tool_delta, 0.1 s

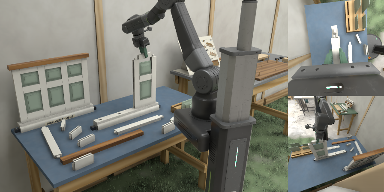R 4 423 1782, 26 94 21, 63 0 -78, 19. Base. Camera 821, 0 37 93, 100 0 0

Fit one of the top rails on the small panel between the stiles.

R500500504500497500481
